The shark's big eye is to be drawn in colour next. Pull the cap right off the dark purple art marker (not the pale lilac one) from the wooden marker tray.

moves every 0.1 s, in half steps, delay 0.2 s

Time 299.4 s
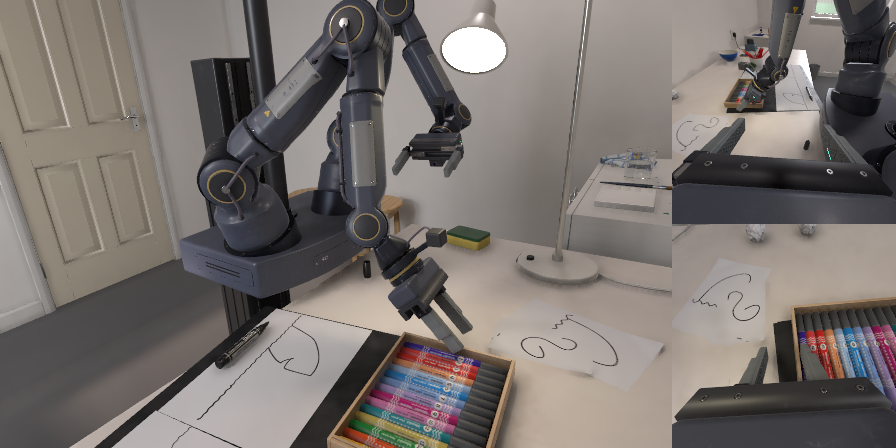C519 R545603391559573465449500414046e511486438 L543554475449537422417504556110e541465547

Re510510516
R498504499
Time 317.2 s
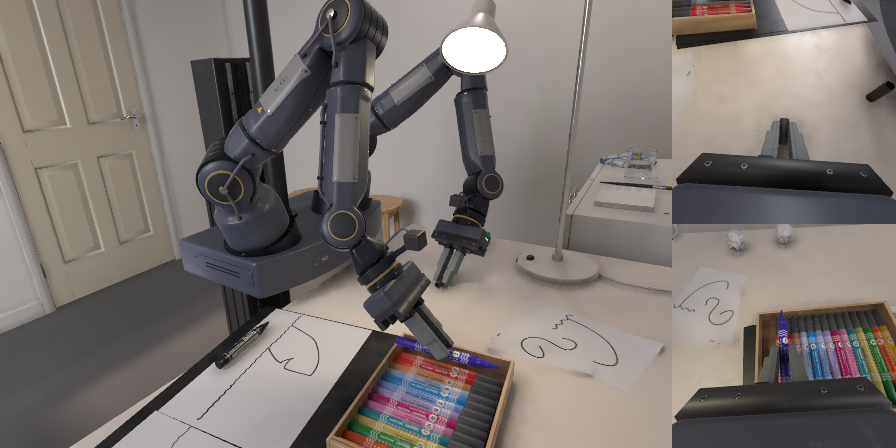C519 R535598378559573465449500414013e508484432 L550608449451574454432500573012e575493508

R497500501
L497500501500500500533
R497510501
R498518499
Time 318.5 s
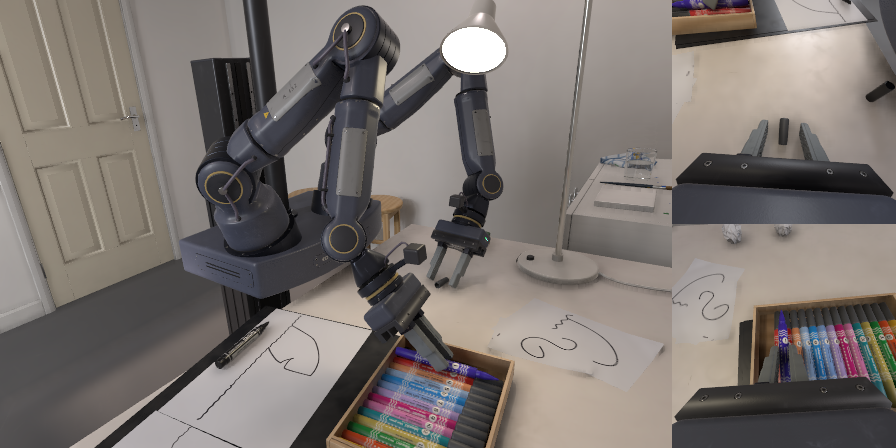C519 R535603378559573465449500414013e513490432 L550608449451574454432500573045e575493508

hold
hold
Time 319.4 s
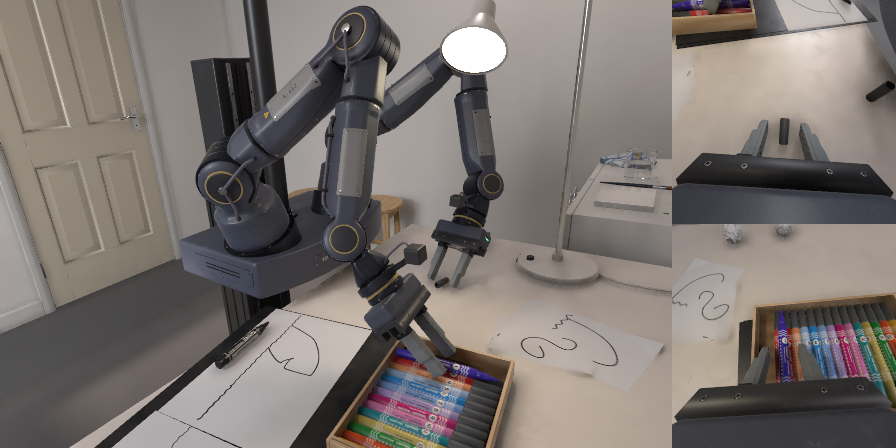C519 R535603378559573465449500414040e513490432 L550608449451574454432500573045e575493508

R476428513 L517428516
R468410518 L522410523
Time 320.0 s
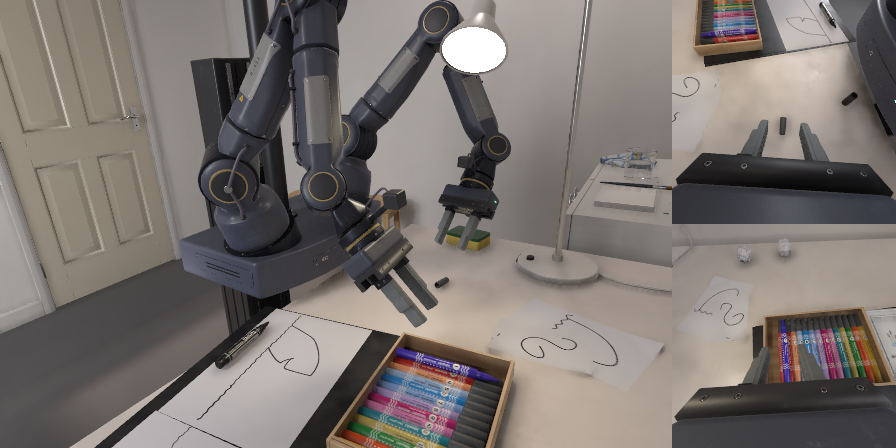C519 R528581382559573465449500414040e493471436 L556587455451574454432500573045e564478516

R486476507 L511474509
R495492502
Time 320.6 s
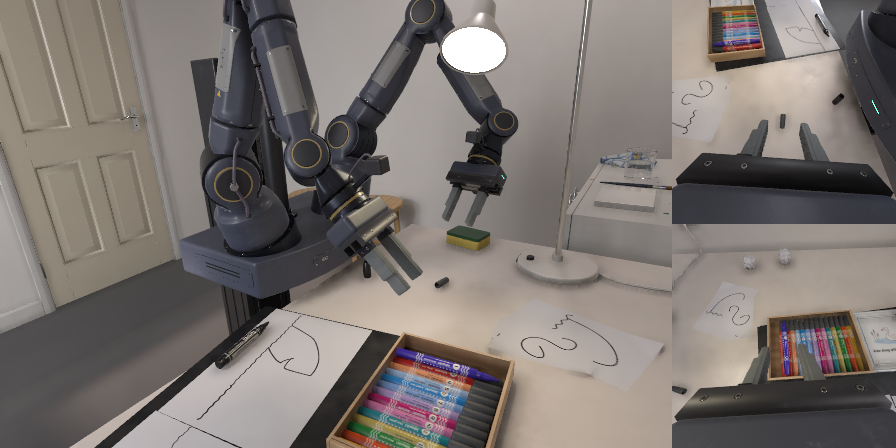C519 R524573385559573465449500414040e473461439 L560578458451574454432500573045e557473523

hold
hold
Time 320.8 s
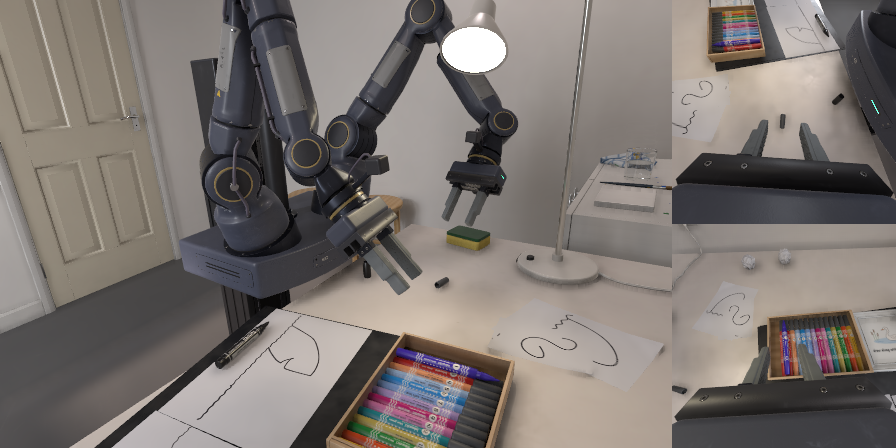C519 R523573385559573465449500414040e472461439 L560578458451574454432500573045e557473523

hold
hold
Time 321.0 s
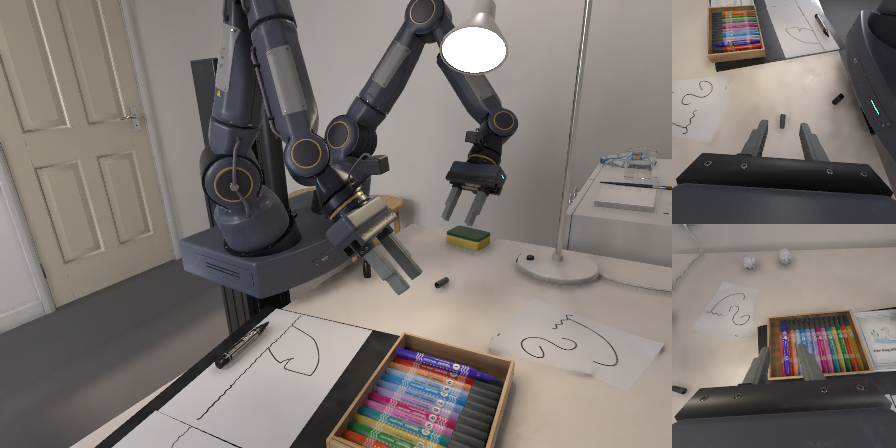C519 R523573385559573465449500414040e472461439 L559578458451574454432500573045e557472523

hold
hold
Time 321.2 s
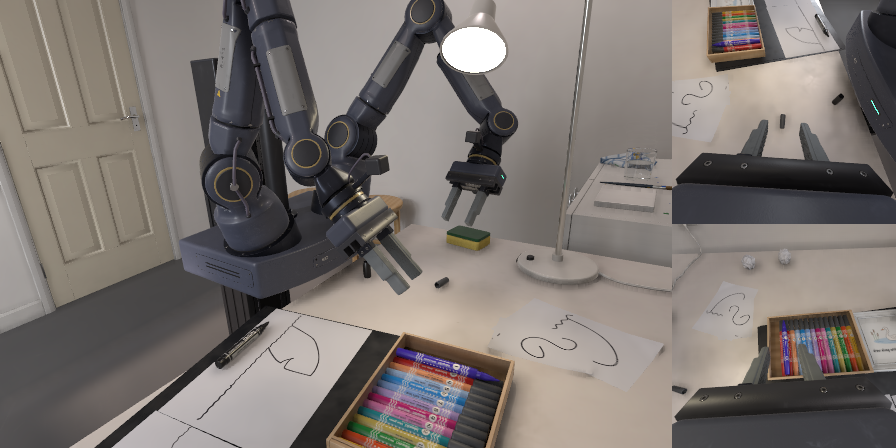C519 R523573385559573465449500414040e472461439 L559578458451574454432500573045e557472523

hold
hold
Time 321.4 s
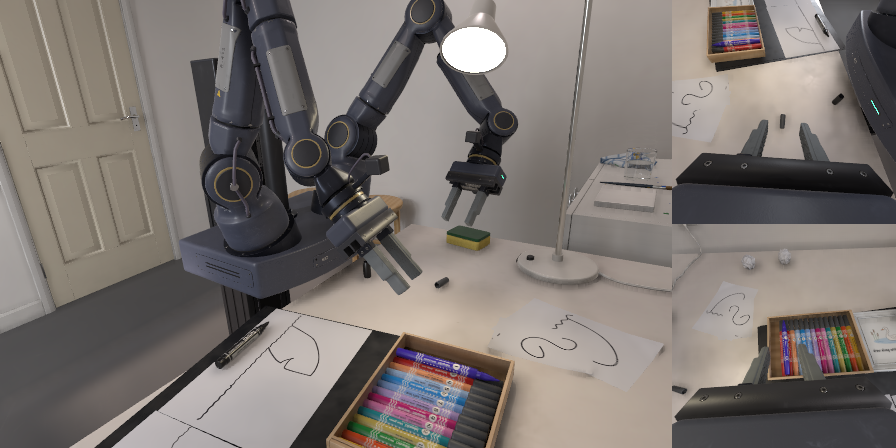C519 R523573385559573465449500414040e472461439 L559578458451574454432500573045e557472523

done
